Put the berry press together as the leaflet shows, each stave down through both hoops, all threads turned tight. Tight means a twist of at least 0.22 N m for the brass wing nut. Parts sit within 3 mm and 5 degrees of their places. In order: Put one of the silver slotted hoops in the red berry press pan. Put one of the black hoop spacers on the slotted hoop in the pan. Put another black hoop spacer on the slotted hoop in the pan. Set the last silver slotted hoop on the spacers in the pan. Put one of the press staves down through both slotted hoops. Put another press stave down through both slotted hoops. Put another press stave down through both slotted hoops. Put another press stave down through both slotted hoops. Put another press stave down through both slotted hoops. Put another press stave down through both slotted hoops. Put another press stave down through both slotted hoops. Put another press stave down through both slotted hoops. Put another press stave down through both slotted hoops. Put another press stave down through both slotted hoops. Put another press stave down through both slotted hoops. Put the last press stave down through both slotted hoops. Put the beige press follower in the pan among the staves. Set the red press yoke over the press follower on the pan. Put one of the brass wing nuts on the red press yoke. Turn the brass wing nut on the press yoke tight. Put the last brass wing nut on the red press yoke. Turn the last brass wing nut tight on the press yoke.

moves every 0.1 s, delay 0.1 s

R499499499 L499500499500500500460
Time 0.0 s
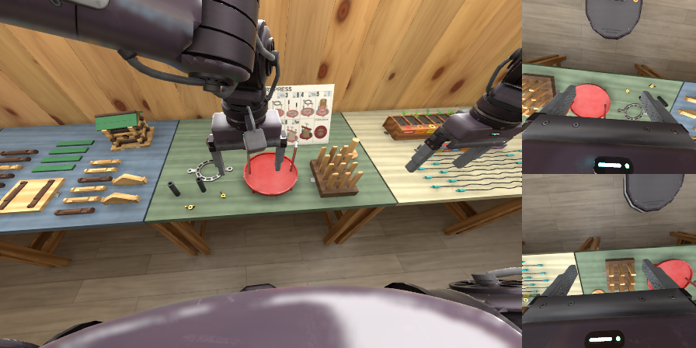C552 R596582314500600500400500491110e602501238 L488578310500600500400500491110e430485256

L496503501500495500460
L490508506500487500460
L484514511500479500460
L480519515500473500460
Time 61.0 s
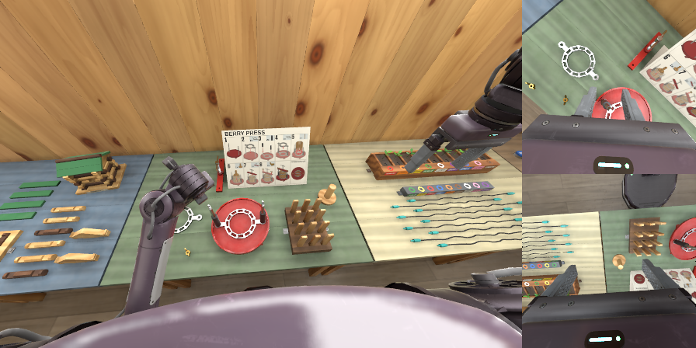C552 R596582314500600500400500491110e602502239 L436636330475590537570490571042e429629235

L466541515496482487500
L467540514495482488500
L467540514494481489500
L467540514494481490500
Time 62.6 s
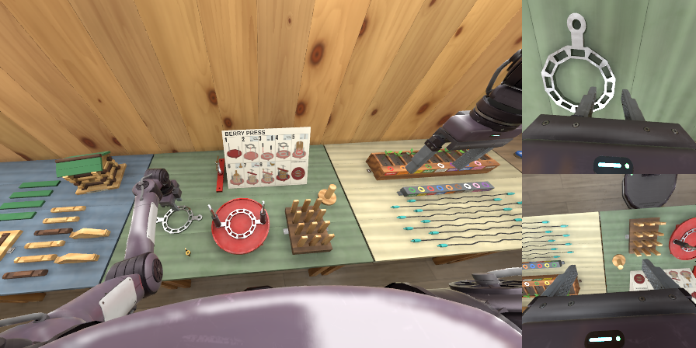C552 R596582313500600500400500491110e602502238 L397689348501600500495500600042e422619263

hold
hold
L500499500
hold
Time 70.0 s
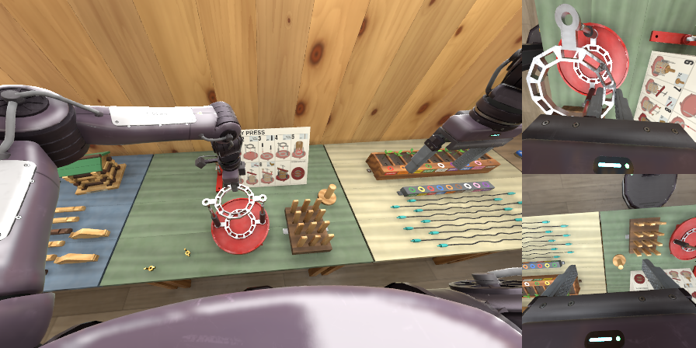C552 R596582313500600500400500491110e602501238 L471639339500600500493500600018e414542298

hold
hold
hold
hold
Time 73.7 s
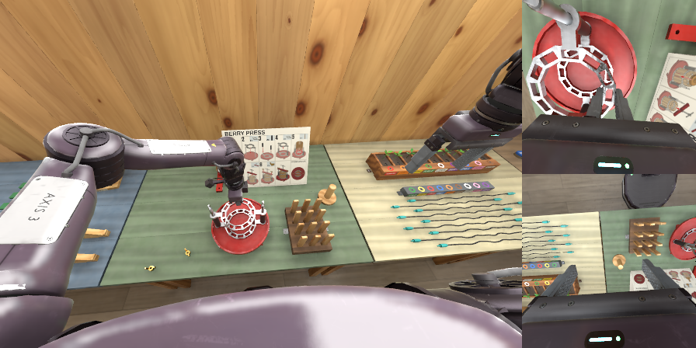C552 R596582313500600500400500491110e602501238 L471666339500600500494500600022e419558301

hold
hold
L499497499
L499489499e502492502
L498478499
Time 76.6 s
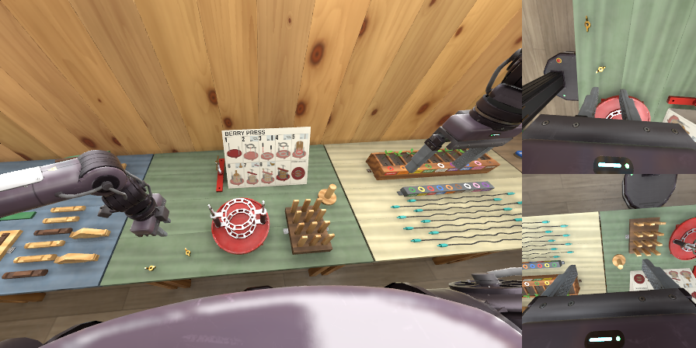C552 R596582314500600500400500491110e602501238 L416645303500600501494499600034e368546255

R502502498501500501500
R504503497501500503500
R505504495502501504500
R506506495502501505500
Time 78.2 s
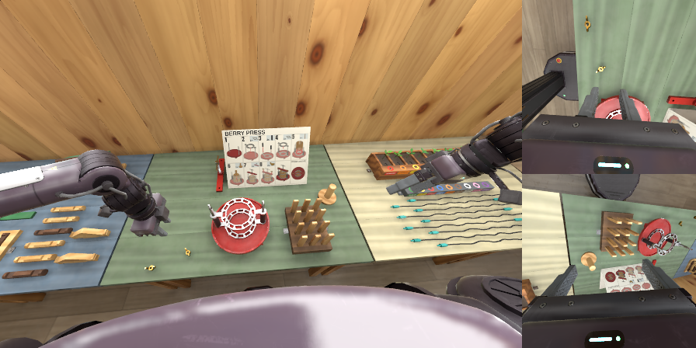C552 R589606313460591509411463474110e621536231 L415645304500600501494499600034e367546256

R460518508504484507500e506532526
R457516508505483506500e502529529
R455513509506482505500e500524532
R455510508506481503500
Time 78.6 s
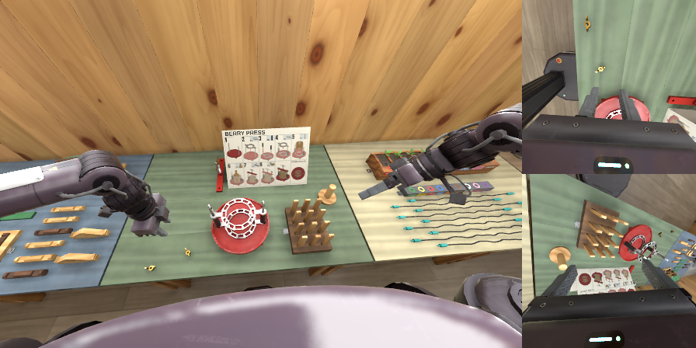C552 R572615317448585504424456451110e624549241 L415645303500600501494499600034e367546255

R456507506506480501500
R459506504506479499500e493510538
R464504504507479498500e491500537
R469502504508480496500e488493536 Le502498503
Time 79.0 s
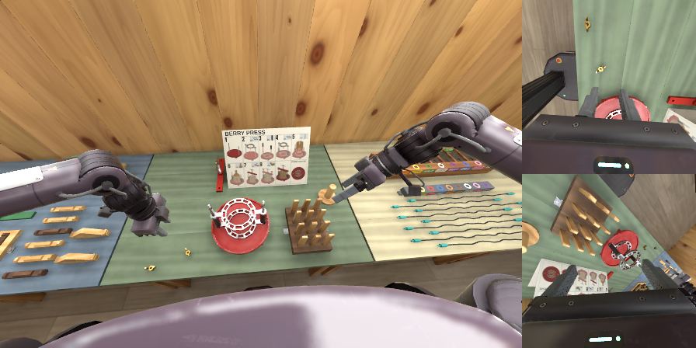C552 R552620321447585494447461424110e621556260 L416646303500600501494499600034e368546255

R474503503507480494500e487490535 Le501500503
R480502503507481493500e484487533
R486500503507482492500e485483529
R492500503507483490500e484477526
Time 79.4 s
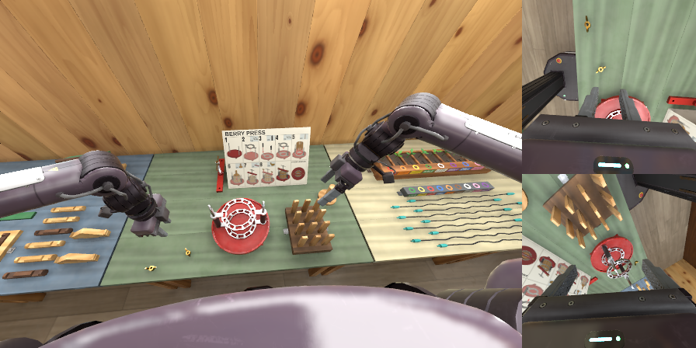C552 R542621323456589489467472410110e617552270 L416646303500600501494499600034e368546255

R497499504507485489500e483476523
R501498506507486490500e485477518
R505497506507488490500e484478515
R508496507506490490500e485477512
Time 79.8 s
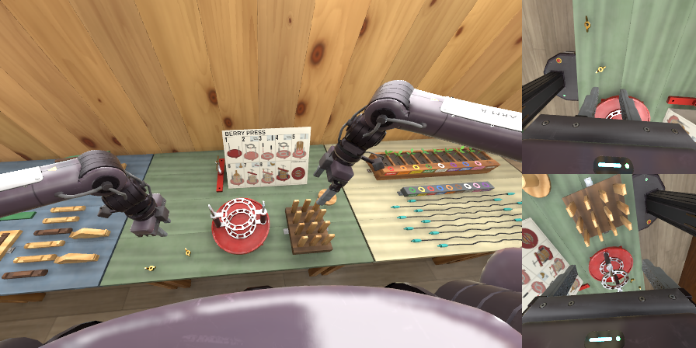C552 R541620326475596491489487401110e609540281 L416645303500600501494499600034e368546255

R510495507506491490500e485477510
R511495507505492490500e488479507
R511495505504493491500e488482506
R510495505504495493500e489484504
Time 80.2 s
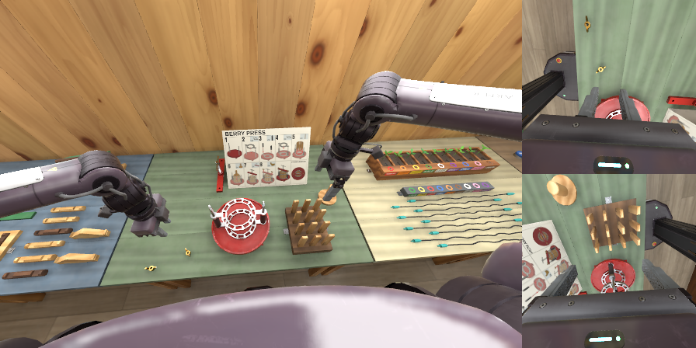C552 R544619329489599495500495400110e605533283 L416646303500600501494499600034e368546255

R509495504503496494500e491487503
R507496503502497496500e493491503
R505497502501498497500e496494502
R503498500e496496502
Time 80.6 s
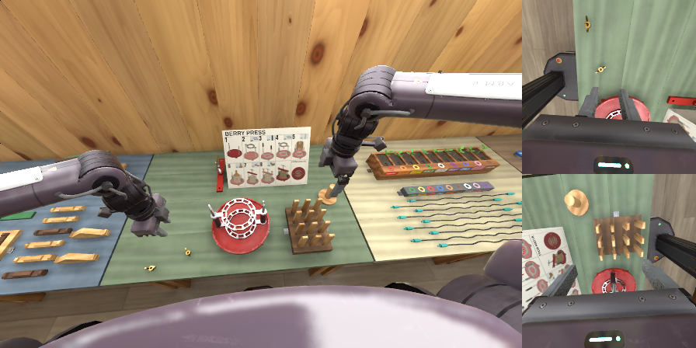C552 R548617331499600499506499400110e602527284 L416645303500600501494499600034e368546255

hold
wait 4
R501499498
hold
hold
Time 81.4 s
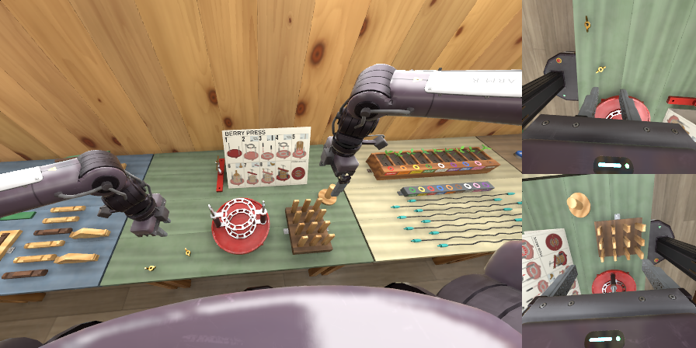C552 R549616331500600499507499400110e602526284 L416645303500600501494499600034e368546255

R495512500501500500460
R488525503501500500460
R483537505500500500460
R480544506e482522527
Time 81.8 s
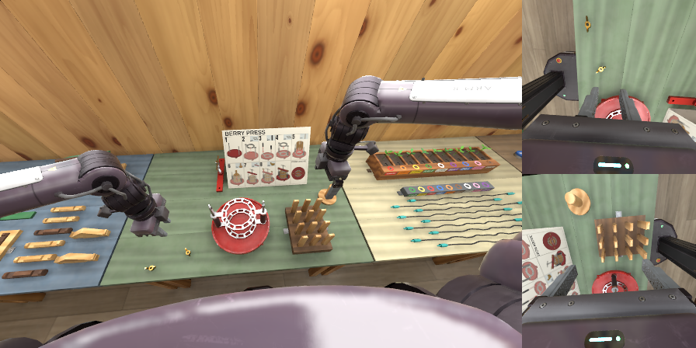C552 R545624333500600500507500400110e600528287 L416645303500600501494499600034e368546255

R479547506501501500460e480527527
R479547506501501500460e476525526
R480545506501500501460e475523523
R483541505501500501468
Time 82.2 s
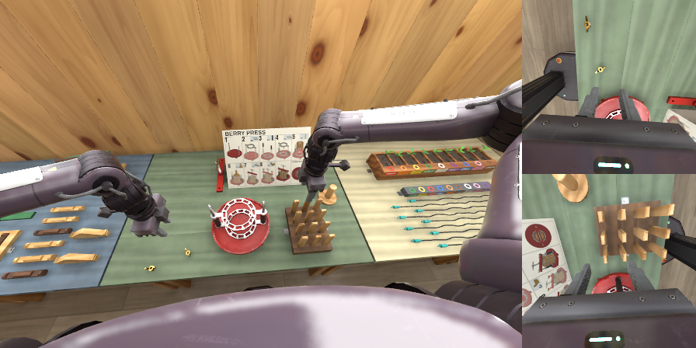C552 R536645335501600500506500400054e591537298 L416645303500600501494499600034e368546255

R489533502
R495523500
R500512499
Re499505501
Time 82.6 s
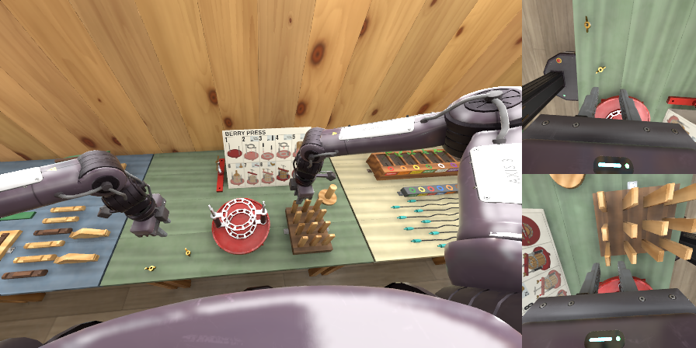C552 R532658337500600500506500400029e585546304 L416645303500600501494499600034e368546255

hold
hold
hold
hold
R501499500
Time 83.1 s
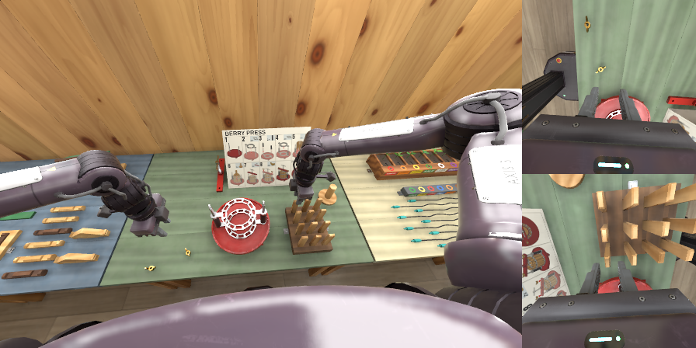C552 R532658337500600501506501400029e585547304 L416645303500600501494499600034e368546255

R501499500
hold
hold
R500508500500499500500
R500518501
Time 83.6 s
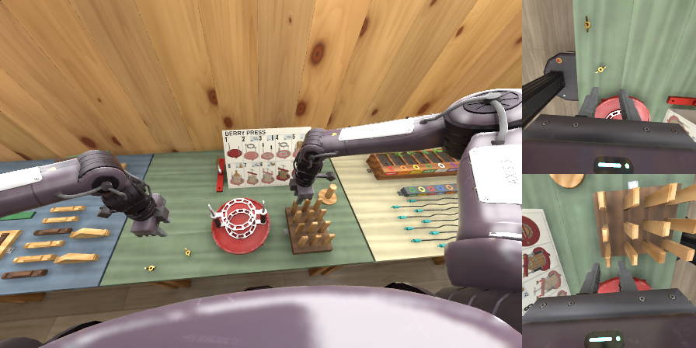C552 R532658337500600501506501400029e585546304 L416645303500600501494499600034e368546255

R501521501499500499500
R501518500500500500471
R501510499500500500500
R502503498
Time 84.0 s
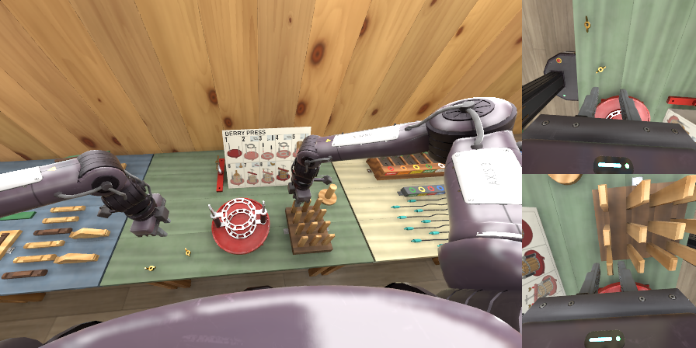C552 R532667338500600500507500400029e582552306 L416645303500600501494499600034e368546254

hold
hold
hold
hold
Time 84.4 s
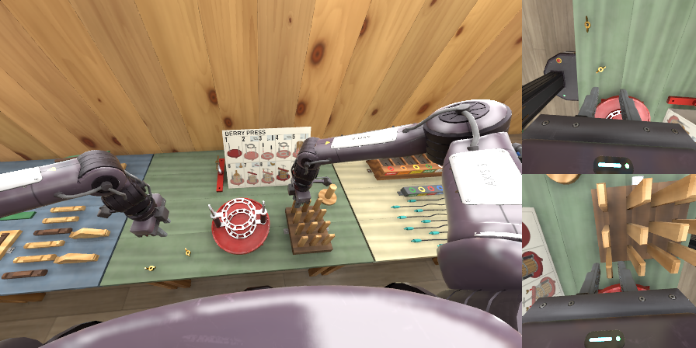C552 R532667338501600500507500400029e582552306 L416645303500600501494499600034e368546255

hold
hold
hold
R501497499
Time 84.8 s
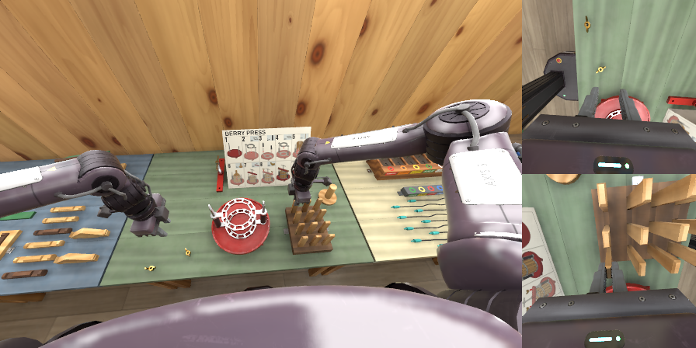C552 R532667338501600500507500400009e582552306 L416645303500600501494499600034e368546255

R501486499
R500474499
R500469499
R501469499
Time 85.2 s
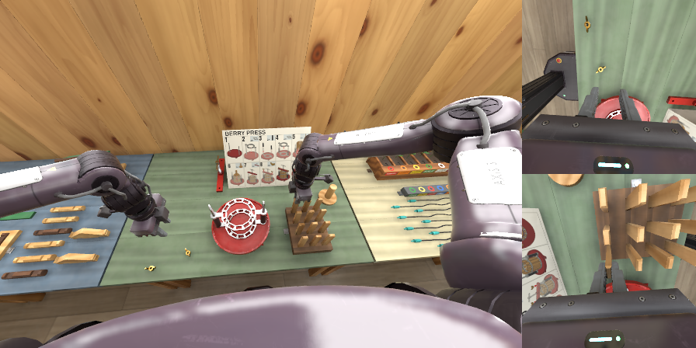C552 R532661338500600500507500400009e583549305 L416645303500600501494499600034e368546254

R500465498500499500500
R498459499e502478495
R494453498500497500500e499474495
R490449497500495500500
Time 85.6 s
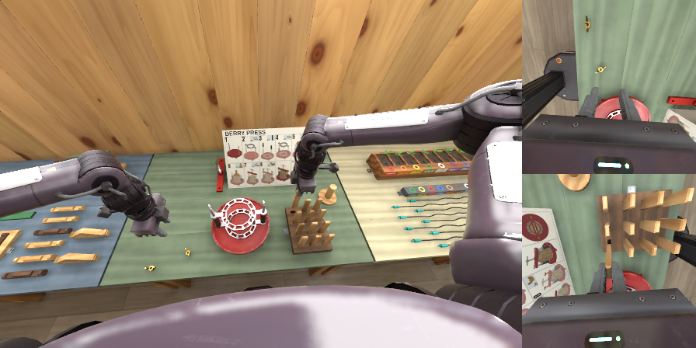C552 R532646338500600500508500400009e586541302 L416645303500600501494499600034e368546255

R486449496500493500500
R481451495499490500500
R473455493499487500500e480475501
R467460492500484500500e471468500
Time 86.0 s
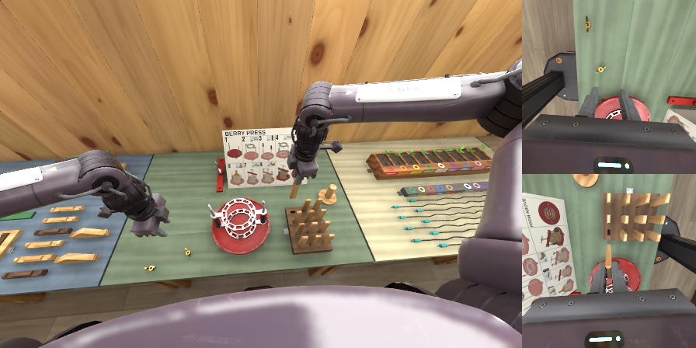C552 R524622336500600500521500402009e583527300 L416645303500600501494499600034e368546255

R461467491500481500500e466470501
R457474490500479500500e464480503
R456481490500478500500e463488505
R459489490500480500500e465492505
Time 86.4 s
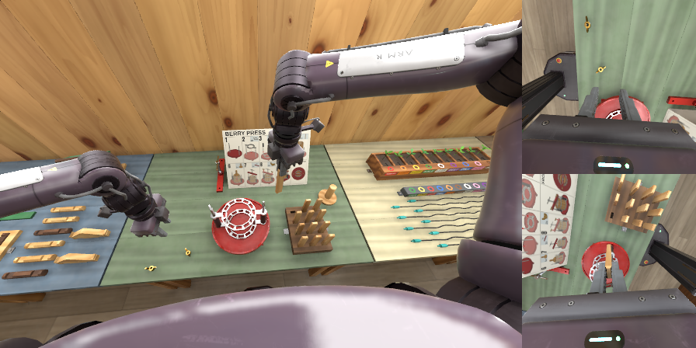C552 R506608333501600500549500413009e568517301 L416645303500600501494499600034e368546255

R465493491500483501500
R470497492500484501500
R466499492500481501500
R458500491500477501500
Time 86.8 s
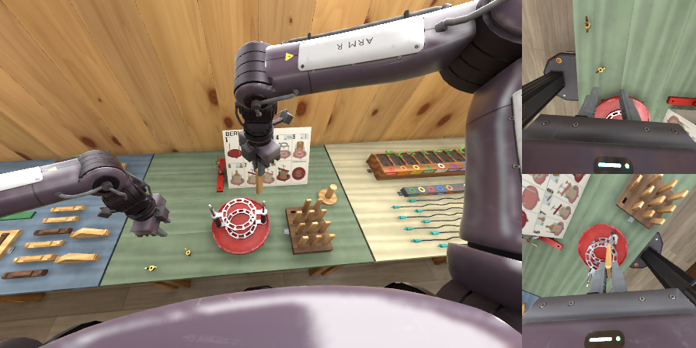C552 R492606330501600500568499427009e559516302 L416645303500600501494499600034e368546255

R453504489500474500500
R453509488501471500500
R457515489501470501500
R465521491500471501500
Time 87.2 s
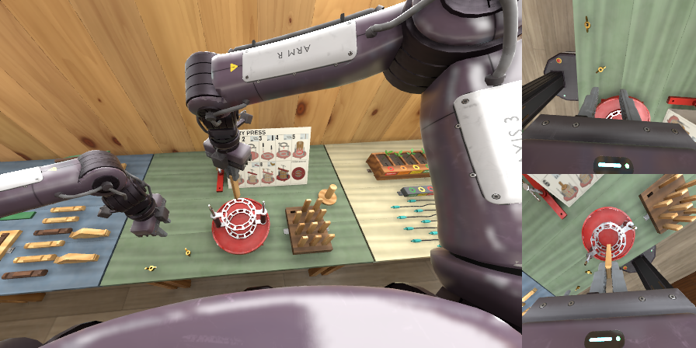C552 R472608326501600500591499459009e540516302 L416645303500600501494499600034e368546255

R476527494500473501500
R485531496500475501500
R493529497500483501500
R498522498501492501500
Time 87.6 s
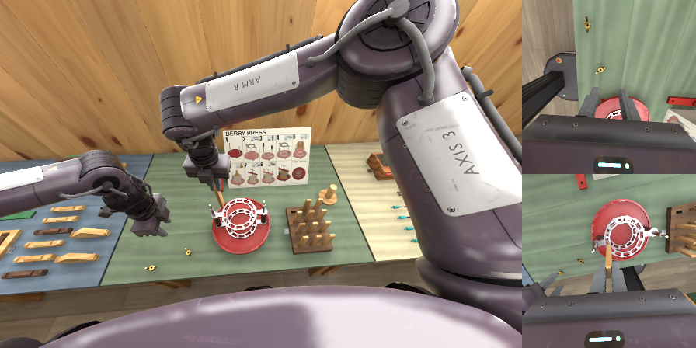C552 R459621324500600500600500503009e526523302 L416645303500600501494499600034e369546255

R501511499501497500500
hold
hold
hold
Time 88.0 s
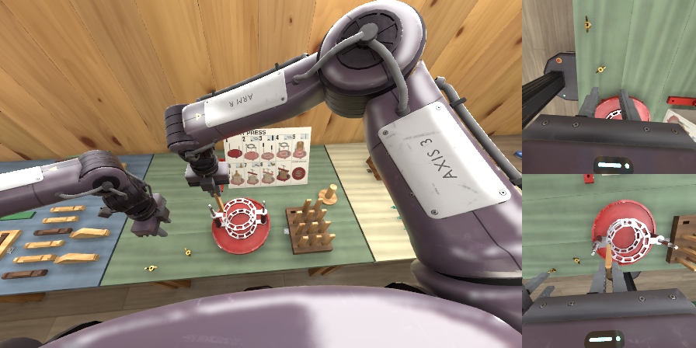C552 R459626324500600500600500507009e525524302 L416645303500600501494499600034e369546255

hold
hold
R502500499
R503500499
hold
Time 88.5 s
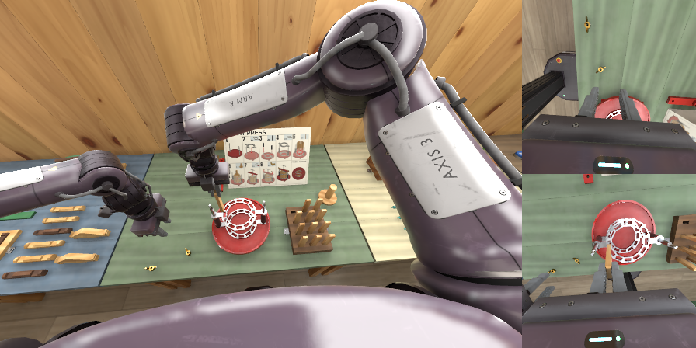C552 R459626324500600500600500507009e525524302 L416645303500600501494499600034e369546255

hold
hold
R501509499
R501519499500500501500
R501521499
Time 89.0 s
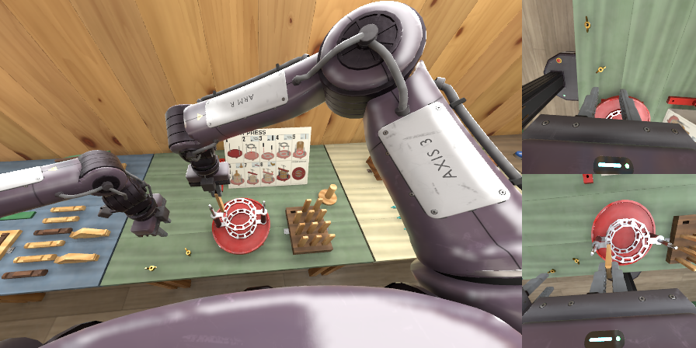C552 R459628324500600500600499507009e525525303 L416645303500600501494499600034e369546255

R502519500
R502518499500501500500
R501519498
R501526498e497527507
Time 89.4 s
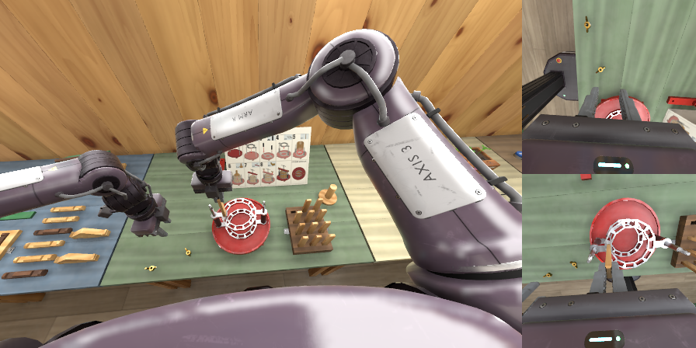C552 R459638324500600500600500506009e523532305 L416645303500600501494499600034e369546255

R501532499e499536509
R502535499e496537506
R502533499e497533504
R501526499e497527502
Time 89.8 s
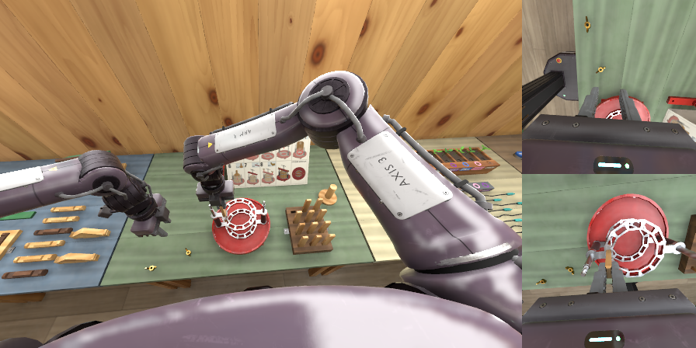C552 R459650324500600500600500506009e523544307 L416645303500600501494499600034e369546255

R501519499e497521501
R501513498e497517501
R501510499e497514500
hold
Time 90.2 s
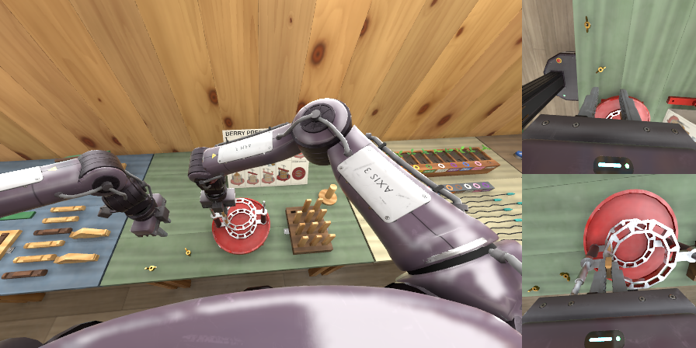C552 R459660324500600500600500506009e523553308 L416645303500600501494499600034e369546255

R502501499
hold
hold
R501500499500500500512
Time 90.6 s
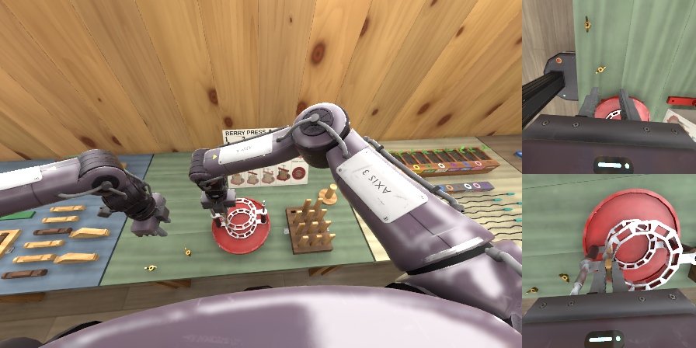C552 R459661324500600500600500506009e523555308 L416645303500600501494499600034e369546255

hold
hold
hold
hold
R502499498
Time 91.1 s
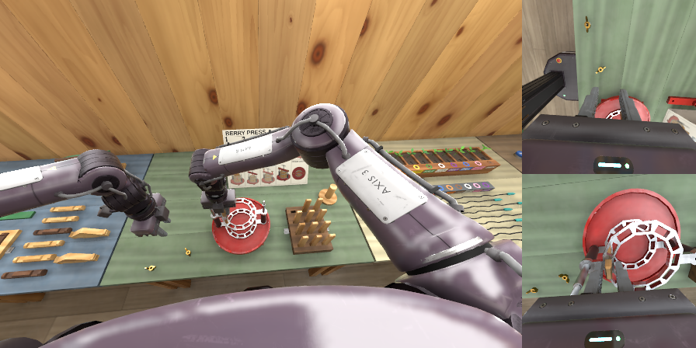C552 R459661324500600500600500506021e523555308 L416645303500600501494499600034e369546255

R502493498
R502483499
R506473499500502500500
R513466500500506500500
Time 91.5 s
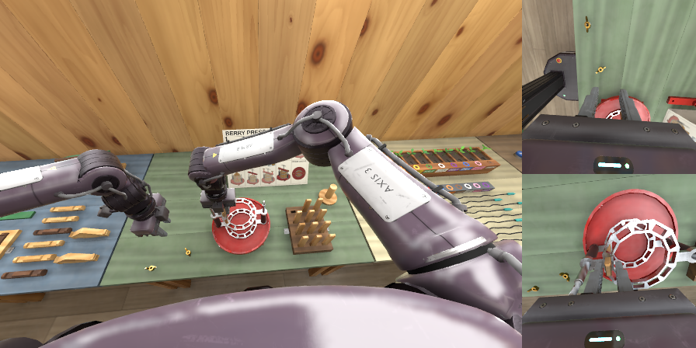C552 R459656324500600500600500506021e525551309 L416645303500600501494499600034e369546255

R525465500500511500500
R539469500500517500500
R549476500500522500500
R553483500500525500500e550491504
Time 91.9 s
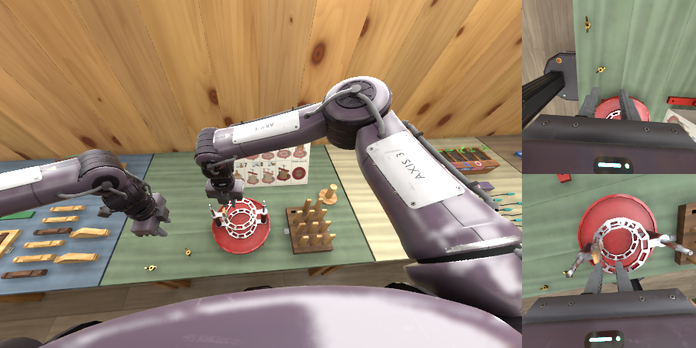C552 R470644324500600500599500490021e537544311 L416645303501600501494499600034e369546255

R554489500499525500508
R554492500499525500500
R554496500500526499500
R555498500500527499500e546500490
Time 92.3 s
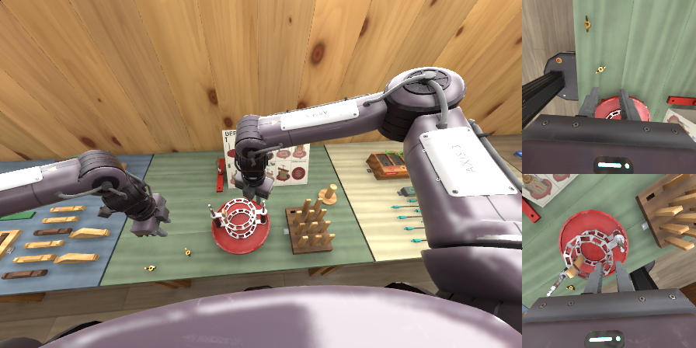C552 R492638324499600500588501453021e561542311 L416645303500600501494499600034e368546255

R555502500500528500500e543494486
R554506501500529500500e542494483
R550511501499530500500
R545517500499530500500
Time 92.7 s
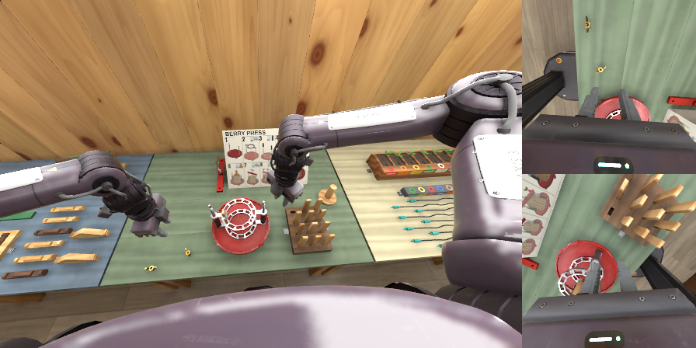C552 R516640325500600501561501421029e581541305 L416645303500600501494499600034e368546255

R536524499500529500500
R527531500500528499500
R517532500500523499500
R507527499500514500500
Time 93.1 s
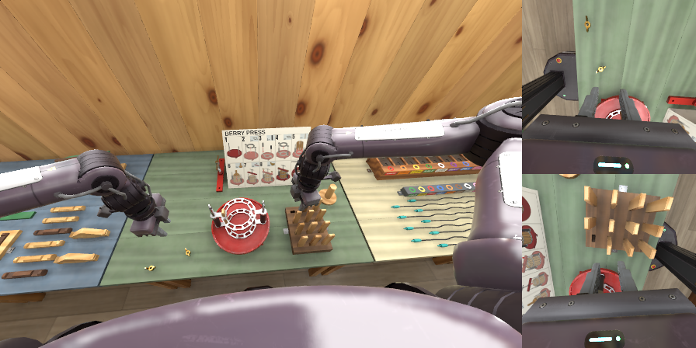C552 R531650325500600500520500402029e593548299 L416645303500600501494499600034e367546255

R502518499500507500500
R500507499
R500501499501500500500
hold
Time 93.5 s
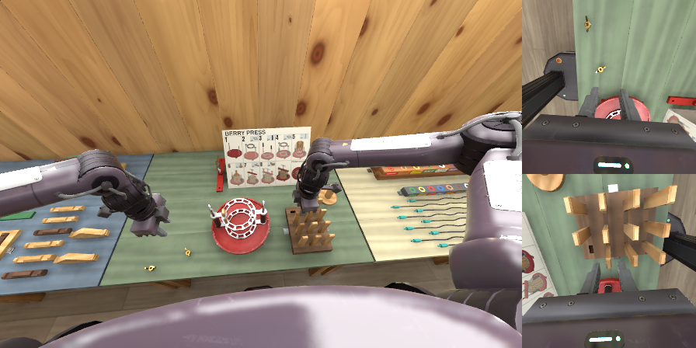C552 R534658325500600500506500400029e593553299 L416645303500600501494499600034e368546255

hold
R500508499
R499517500
R499520499500499500500
